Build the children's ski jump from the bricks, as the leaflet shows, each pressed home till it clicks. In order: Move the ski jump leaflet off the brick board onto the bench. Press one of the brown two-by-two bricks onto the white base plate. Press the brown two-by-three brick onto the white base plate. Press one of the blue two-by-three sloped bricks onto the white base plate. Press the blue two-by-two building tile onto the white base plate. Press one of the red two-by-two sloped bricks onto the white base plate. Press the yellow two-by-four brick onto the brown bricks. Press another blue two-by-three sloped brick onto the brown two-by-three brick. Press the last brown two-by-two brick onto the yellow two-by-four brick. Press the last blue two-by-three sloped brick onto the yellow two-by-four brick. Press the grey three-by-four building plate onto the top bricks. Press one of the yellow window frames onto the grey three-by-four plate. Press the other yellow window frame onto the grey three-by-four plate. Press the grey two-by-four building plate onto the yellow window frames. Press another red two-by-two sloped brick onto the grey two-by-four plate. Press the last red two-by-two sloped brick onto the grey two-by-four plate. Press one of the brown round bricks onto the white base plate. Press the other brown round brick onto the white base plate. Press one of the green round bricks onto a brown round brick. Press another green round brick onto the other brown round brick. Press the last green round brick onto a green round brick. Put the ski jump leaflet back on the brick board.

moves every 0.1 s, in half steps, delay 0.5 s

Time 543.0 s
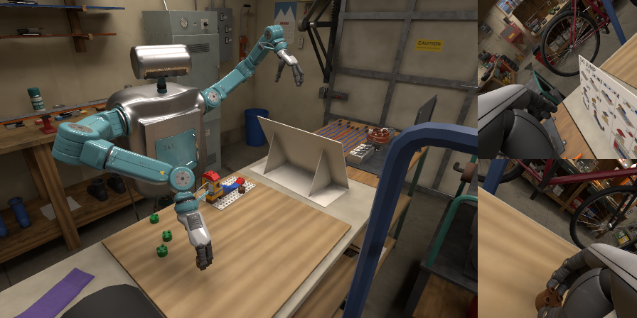C526 R474640395500600499547500412024t515526624i523564625m506565626e393565416 L554556571500600500428500569096t515512623i521394624m504394625e507555633

R532488594502462501500
R535486596500462500500e535488512
R535484596501462498500t501524492e536484515
R537484597503462499500e539484517
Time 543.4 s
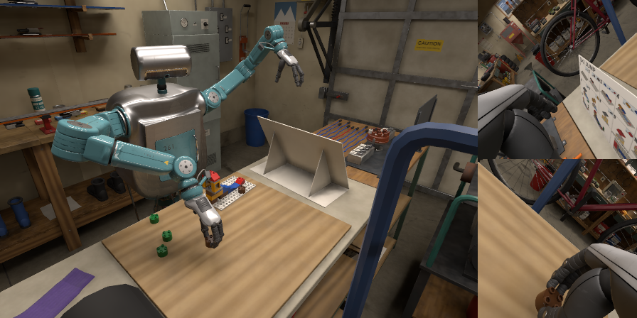C526 R480637416500600499573500431024t515526624i523564625m506565626e395563417 L554556571500600500428500569096t515512623i521394624m504394625e507555632

R537486597502462501500e545490518
R537484597500460500500e546490521
R535484596501460498500e547486526
R533488595500462500500
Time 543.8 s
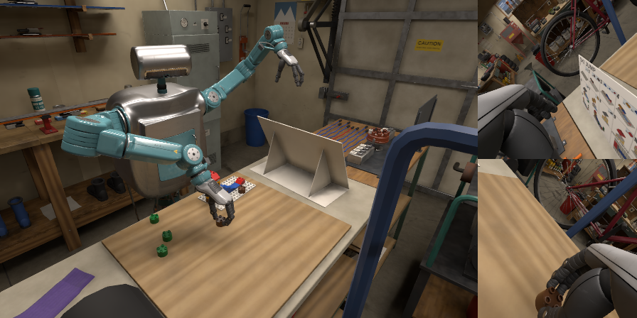C526 R486635434500600499587500451024t515526624i523564625m506565626e401560419 L554556571500600500428500569096t515512623i521394624m504394625e507555632

R533486595500462500500
R529486595501462498500
R521492592502462501500
R517498588502460501500e541498529
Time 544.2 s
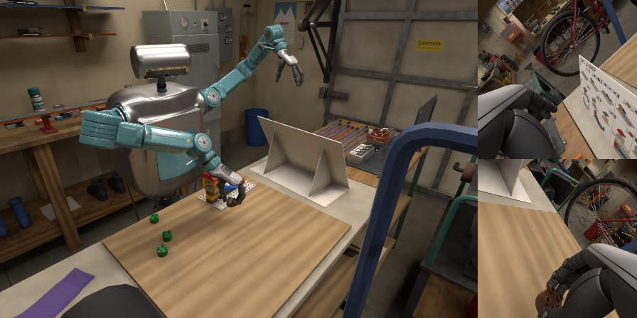C526 R494631454500600500598500478024t515526624i523564625m506565626e411557424 L554556571500600500428500569096t515512623i521394624m504394625e507555632

R512502584501460498500e538498530
R506506583501462498500
R498508581500462500500
R493512577500462500500
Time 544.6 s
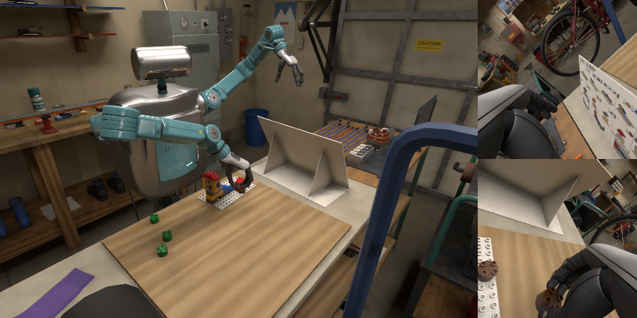C526 R500629474500600500600500506024t515526624i523564625m506565626e421557430 L554556571500600500428500569096t515512623i521394624m504394625e507555632

R488516577500462500500
R483520574502462501500
R480522572502462501500
R479524569501462498500e528522524
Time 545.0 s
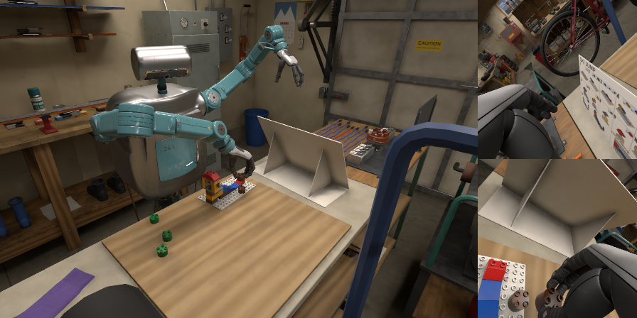C526 R501630494500600499593500538024t515526624i523564625m506565626e429557436 L554556571500600500428500569096t515512623i521394624m504394625e507555632

R481526566501464498500t500524493i499490497m499485494e526524523
R484530558500470500500e525544517
R488530542500478500500e518556509
R494532522500488500500t501525492e511558502
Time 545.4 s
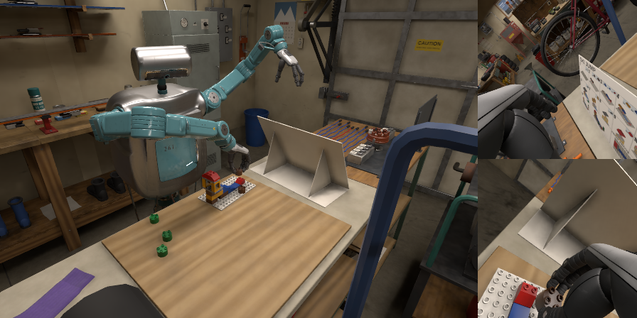C526 R497635510500600500579500562024t515526624i523564625m506565626e435561441 L554556571500600500428500569096t515512623i521394624m504394625e507555632

R497526510502494501500m500485493e504544498
Re501522498
hold
hold
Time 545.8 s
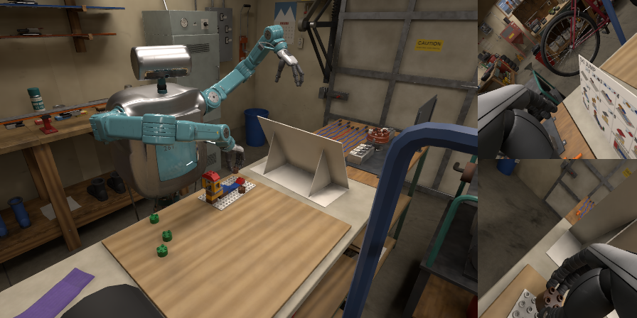C526 R494640520500600500566500575024t514526624i524564625m506565626e440570445 L554556571500600500428500569096t515512623i521394624m504394625e507555632

R498508499499502497500e498508496
R497514501498504496500e499518497
R499516502e499524497
R502512501498502499500e500524500
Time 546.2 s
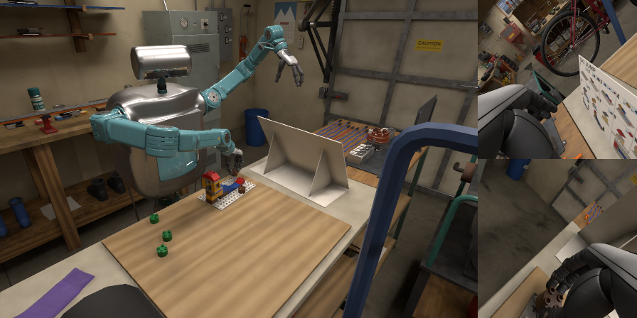C526 R494643521500600500563500577024t514526624i524564625m507565625e441575444 L554556571500600500428500569096t515512623i521394624m504394625e507555632

R503510499e500522500
R500508500e498522496
R497504498e496522495
R494502499t503526492i498490497e494518494
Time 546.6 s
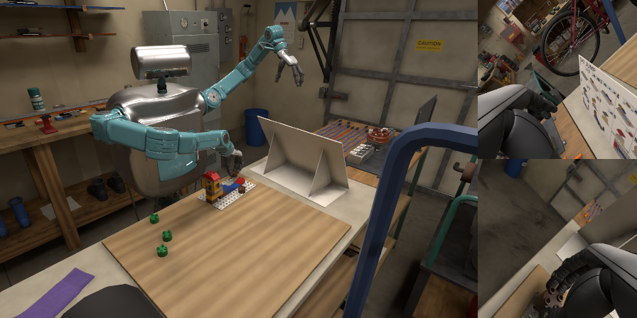C526 R494646522501600499565500576024t514526624i524564625m507565625e441579444 L554556571500600500428500569096t515512623i521394624m504394625e507555632

hold
hold
R501502503
R503502502
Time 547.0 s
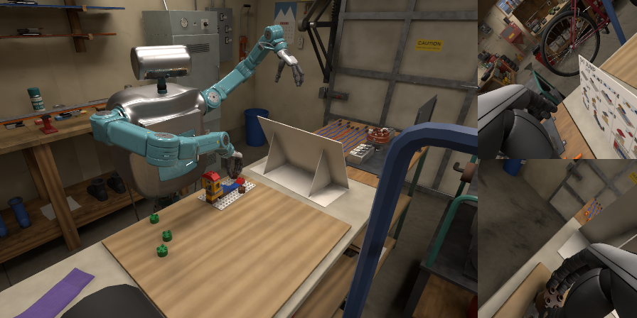C526 R494647521502600499565500576024t514526624i524564625m507565625e440583443 L554556571500600500428500569096t515512623i521394624m504394625e507555632

R503500499
R500502496
R499508497
R499514497
